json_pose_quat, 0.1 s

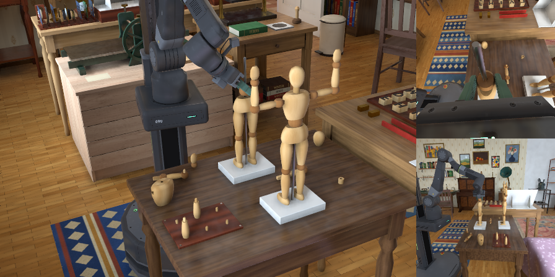R 492 178 1045, -19 67 -71, 96 26 0, 38. Base. Camera 1894 -256 1638, -87 19 -46, 24 97 -5
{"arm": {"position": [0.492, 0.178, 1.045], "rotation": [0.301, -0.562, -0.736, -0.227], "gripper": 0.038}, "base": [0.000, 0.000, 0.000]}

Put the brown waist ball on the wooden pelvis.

{"arm": {"position": [0.492, 0.178, 1.038], "rotation": [0.300, -0.563, -0.736, -0.227], "gripper": 0.028}}
